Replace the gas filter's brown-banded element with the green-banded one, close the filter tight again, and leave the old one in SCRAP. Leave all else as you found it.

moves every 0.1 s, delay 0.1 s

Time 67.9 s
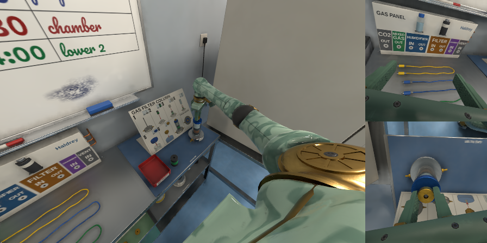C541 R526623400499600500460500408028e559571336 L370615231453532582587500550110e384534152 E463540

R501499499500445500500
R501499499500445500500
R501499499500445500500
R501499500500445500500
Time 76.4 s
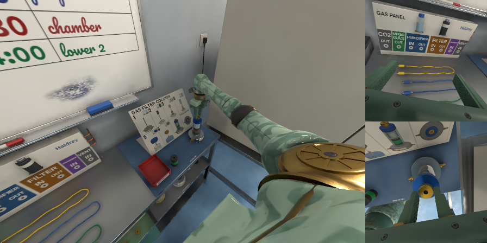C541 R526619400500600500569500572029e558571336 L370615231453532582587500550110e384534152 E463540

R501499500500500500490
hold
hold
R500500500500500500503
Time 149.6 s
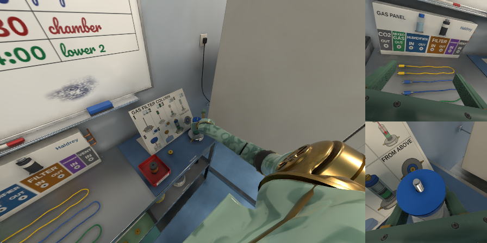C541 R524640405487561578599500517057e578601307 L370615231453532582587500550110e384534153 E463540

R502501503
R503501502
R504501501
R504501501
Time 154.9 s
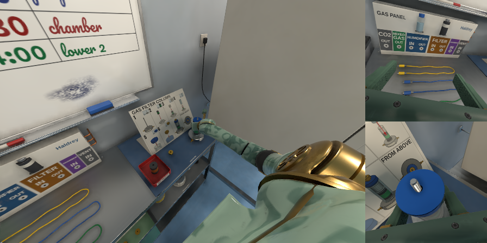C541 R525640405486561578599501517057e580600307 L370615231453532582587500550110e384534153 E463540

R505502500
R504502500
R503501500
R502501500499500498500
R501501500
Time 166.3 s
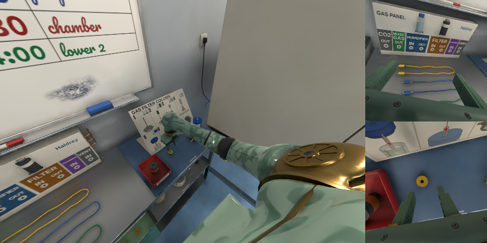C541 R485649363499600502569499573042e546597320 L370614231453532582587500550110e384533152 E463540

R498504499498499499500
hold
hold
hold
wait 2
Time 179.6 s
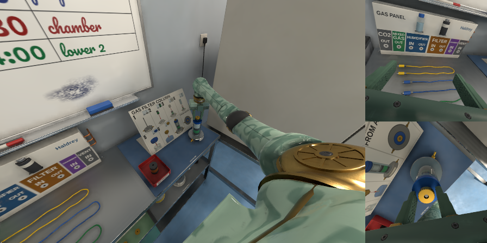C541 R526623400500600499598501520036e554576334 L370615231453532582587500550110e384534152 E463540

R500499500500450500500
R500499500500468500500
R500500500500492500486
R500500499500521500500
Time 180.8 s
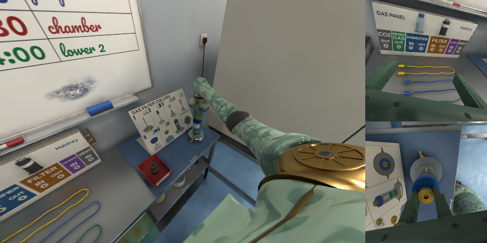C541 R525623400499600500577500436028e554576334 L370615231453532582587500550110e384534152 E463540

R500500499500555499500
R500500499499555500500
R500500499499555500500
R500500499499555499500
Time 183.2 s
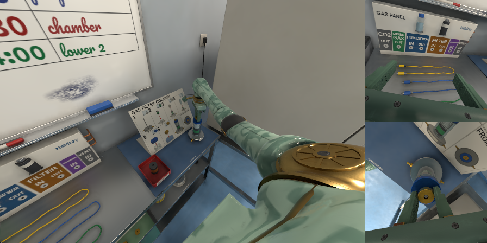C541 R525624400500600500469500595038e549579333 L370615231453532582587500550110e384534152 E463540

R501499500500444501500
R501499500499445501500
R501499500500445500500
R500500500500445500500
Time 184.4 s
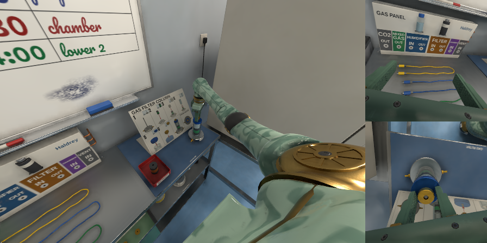C541 R526624400500600499469499405036e553577334 L370615231453532582587500550110e384534152 E463540

R500499500500445501500
R500499500500446500500
R500499500500446500500
R500500499500445501500
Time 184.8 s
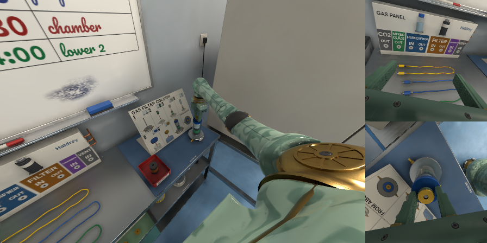C541 R526624400500600499549499413036e553576334 L370615231453532582587500550110e384534152 E463540

R500500499500445501500
R501500500500445500500
R501499500500445500500
R500499500500445501500
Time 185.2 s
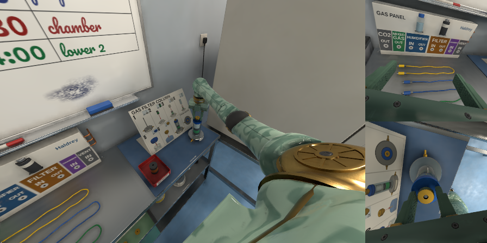C541 R526624400500600499598500478036e553576334 L370615231453532582587500550110e384534152 E463540

R500499500500445501500
R501500500500445501500
R500500500500449501500
R500500500500467500500
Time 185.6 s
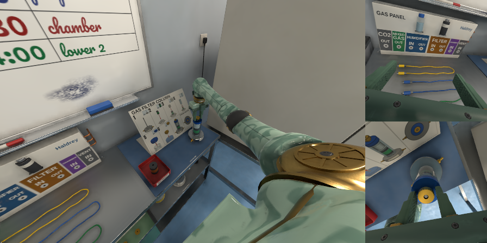C541 R526624400500600499582501557036e554575334 L370615231453532582587500550110e384534152 E463540

R500499500501492500486
R500499499500521500500
R501500499500544500500
R500500499500554500500
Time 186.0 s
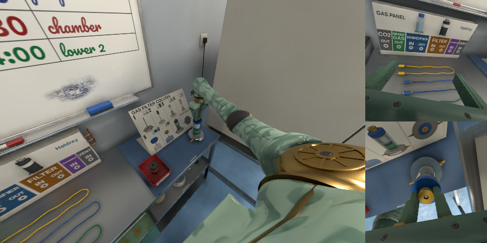C541 R526624400500600499584501554028e554575334 L370615231453532582587500550110e384534152 E463540

R500500499500555500500
R500500499500556499500
R500500499500555499500
R500500499500555499500
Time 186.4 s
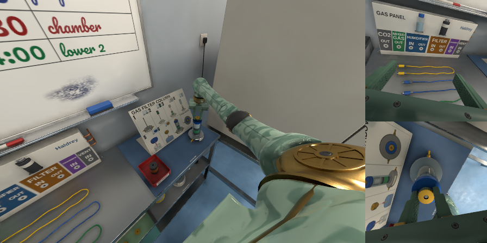C541 R525624400500600499596500473028e554576334 L370615231453532582587500550110e384534152 E463540

R500500499500555499500
R500500499499555500500
R500500499499555500500
R500500499500556499500
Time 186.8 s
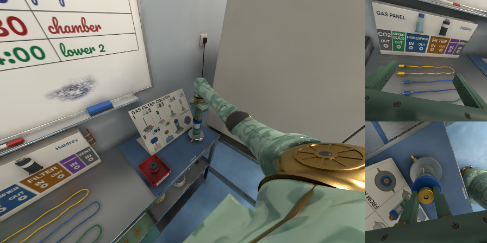C541 R526624400499600499545500411028e554576334 L370615231453532582587500550110e384534152 E463540

R500500499500556499500
R500500499499555500500
R500500499499555500500
R500500499500555500500
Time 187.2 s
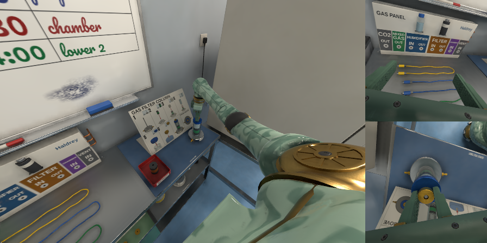C541 R526624400500600500464500407028e553577334 L370615231453532582587500550110e384534152 E463540

R500500499500555500500
R500500499499555500500
R500500499499555500500
R500500499500555499500
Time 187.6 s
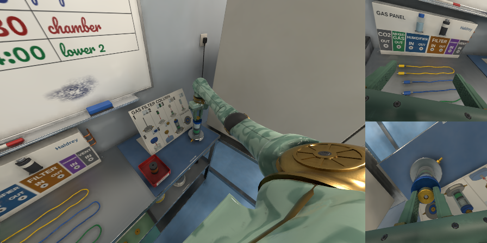C541 R526624400500600499407499464028e552577334 L370615231453532582587500550110e384534152 E463540

R500500499500555499500
R500500499500555500500
R500500499500555500500
R500500499500555500500
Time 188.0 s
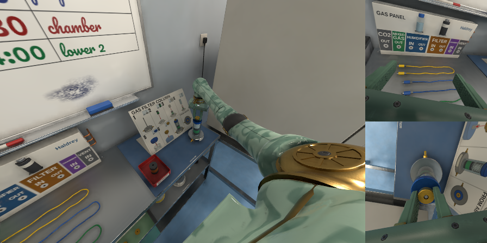C541 R526624400500600499411500545028e551578333 L370615231453532582587500550110e384534152 E463540

R500500499500555499500
R501500499500556499500
R501500499500552499500e500500500
R500500499500532500500
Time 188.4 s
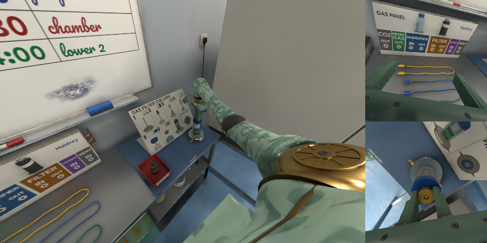C541 R526624400500600500473500596028e550579333 L370615231453532582587500550110e384534152 E463540

R500500499499511500500
hold
hold
R501500499500477500510
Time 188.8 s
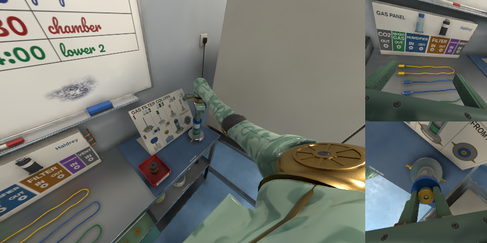C541 R525624400500600499492501600028e550579333 L370615231453532582587500550110e384534152 E463540

R501500499500453500508
R501500499500445500500
R500499500500445501500
R500499500499445501500
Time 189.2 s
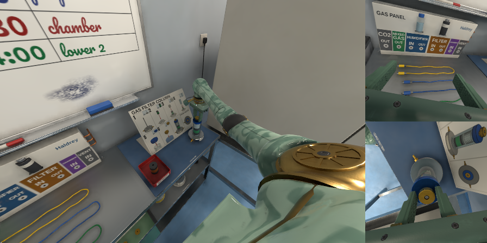C541 R526624400500600500433500574036e551579333 L370615231453532582587500550110e384534152 E463540

R500499500500445500500
R500500500500445500500
R500500500500445500500
R501499500500445501500
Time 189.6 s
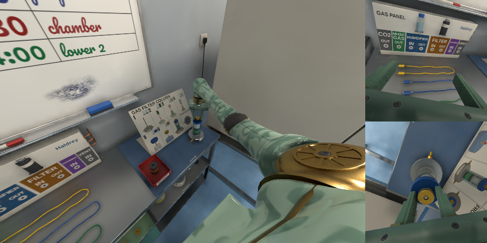C541 R525624400500600499400500500036e552578333 L370615231453532582587500550110e384534152 E463540

R501500499500445501500
R501500500500445500500
R500499500500445500500
R500499500500446500500
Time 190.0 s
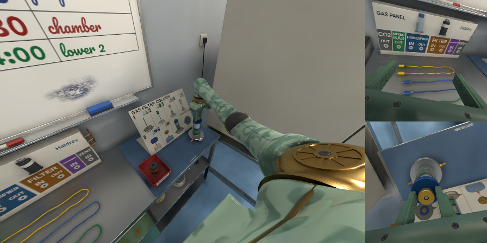C541 R526624400500600499433499426036e553577334 L370615231453532582587500550110e384534152 E463540

R500499500500445500500
R500499500500445501500
R500500500500445501500
R500500500500445500500
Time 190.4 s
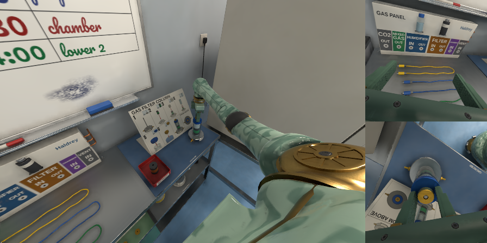C541 R526624400499600499510499400036e553576334 L370615231453532582587500550110e384534152 E463540

R500499500500445500500
R500499500500445501500
R501500499500446501500
R501500499500445500500
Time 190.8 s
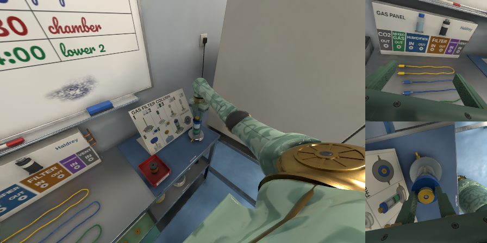C541 R526624400500600499580500440036e554576334 L370615231453532582587500550110e384534152 E463540

R500500500500445500500
R500499500500446501500
R500499500500445501500
R501500500500445501500
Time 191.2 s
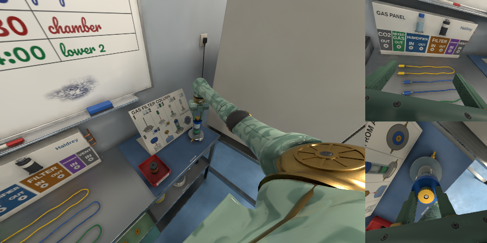C541 R526624400500600499598500519036e554575334 L370615231453532582587500550110e384534152 E463540

R500500500500449501500
R500500500500467500500
R500499500500492500486
R500499499500521500500
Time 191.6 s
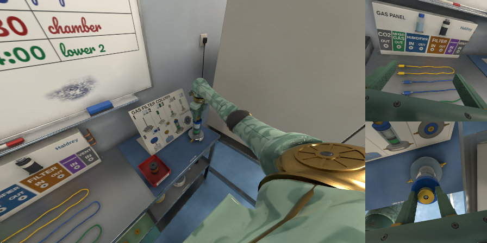C541 R526624400500600499571501571035e554575334 L370615231453532582587500550110e384534152 E463540

R500499499501544500500
R500499499501554500500
R500499499500555500500
R500500499500555499500
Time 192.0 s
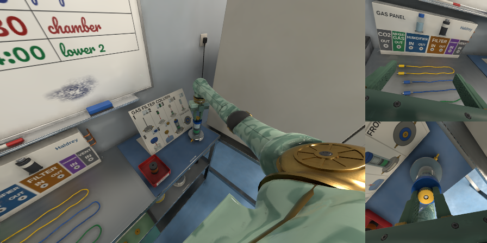C541 R526624400500600499599501514026e555576334 L370615231453532582587500550110e384534152 E463540

R500500499500555499500
R500500499500555499500
R501500499499555499500
R501500499499556499500
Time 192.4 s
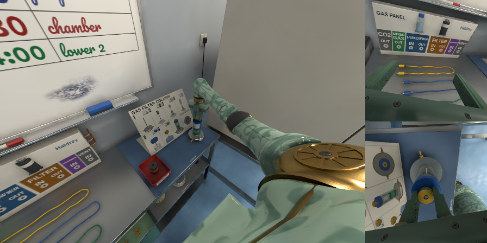C541 R525624400500600500577500437026e554576334 L370615231453532582587500550110e384534152 E463540

R501500499500555499500
R500500499500555499500
R500500499499555499500
R500500499499555500500
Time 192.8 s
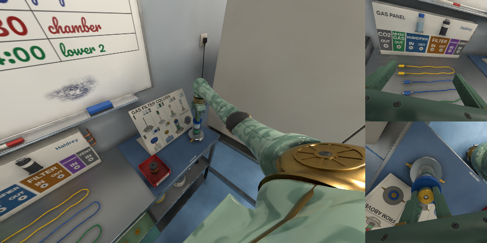C541 R525624400500600500505500400026e554577334 L370615231453532582587500550110e384534152 E463540

R501500499499555500500
R501500499499555500500
R501500499499555499500
R500500499499555499500
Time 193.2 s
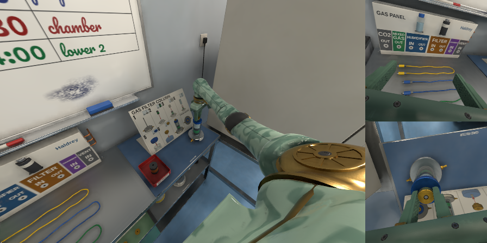C541 R526624400500600500429499430026e553577334 L370615231453532582587500550110e384534152 E463540

R500500499500555500500
R500500499500555500500
R500500499500555500500
R500500499500556499500
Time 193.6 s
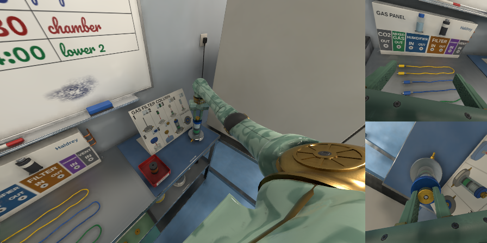C541 R526624400500600499400500505026e552577333 L370615231453532582587500550110e384534152 E463540

R500500499500555499500
R500500499500555499500
R500500499500555499500
R500500499500555499500
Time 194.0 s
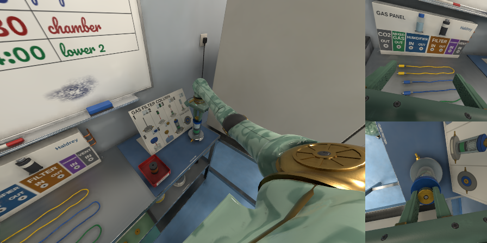C541 R526624400500600500437500578026e551578333 L370615231453532582587500550110e384534152 E463540

R500500499500551500500
R500500499499532500500
R500500499499511500500
hold
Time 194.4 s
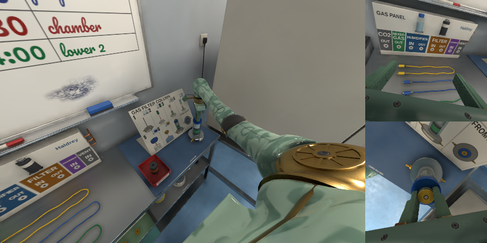C541 R526624400500600499491500600026e550579333 L370615231453532582587500550110e384534152 E463540

hold
R500500499500477500510
R500500499500454500500
R501499499500446500500
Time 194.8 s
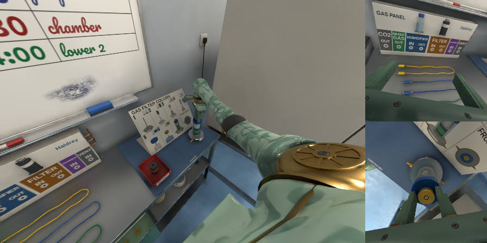C541 R525625400500600500469500595036e550579333 L370615231453532582587500550110e384534152 E463540

R500499500499445501500
R500499500499445501500
R501499500500445500500
R501500500500445500500
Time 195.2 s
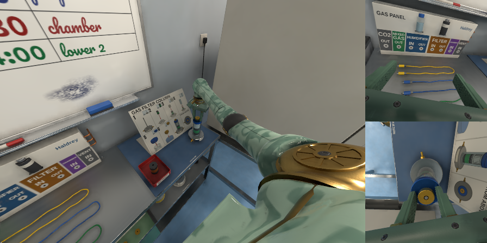C541 R526624400500600499409500541036e551578333 L370615231453532582587500550110e384534152 E463540

R500500500500445501500
R500499500500445501500
R500499500500445500500
R500500500500445500500
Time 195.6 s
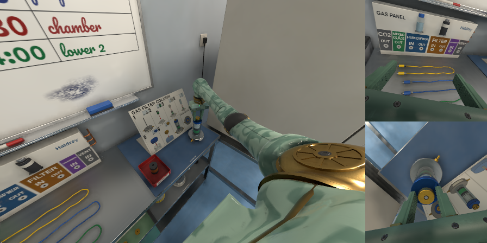C541 R526624400500600499408499460036e552577333 L370615231453532582587500550110e384534152 E463540

R500500499500445501500
R501499500500446501500
R501499500500445500500
R500499500500445500500
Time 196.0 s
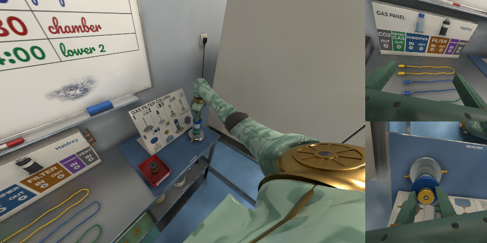C541 R526624400500600499468499405036e553577334 L370615231453532582587500550110e384534152 E463540

R500499500500445501500
R500500500500445501500
R500500499500446500500
R500500499500445500500
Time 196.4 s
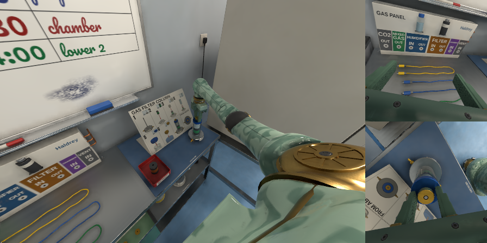C541 R526625400500600499548499412036e553576334 L370615231453532582587500550110e384534152 E463540

R500499500500445501500
R500499500500445501500
R500500500500445501500
R501500500500445501500
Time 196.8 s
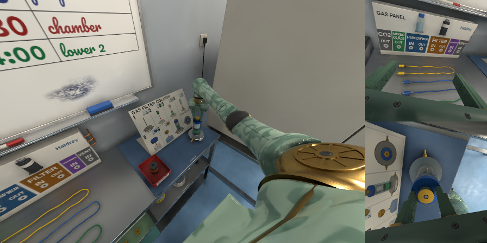C541 R525624400500600499597500477036e554576334 L370615231453532582587500550110e384534152 E463540

R501499500501445501500
R500499500501446501500
R500500500500449500500
R500500500500468500500
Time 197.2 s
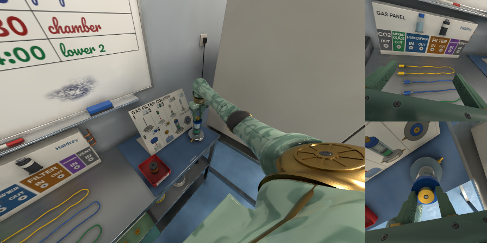C541 R526624400500600499583501555036e554576334 L370615231453532582587500550110e384534152 E463540

R500500499500492500486
R501500499500520500500
R500500499500541500500
R500500499500551500500
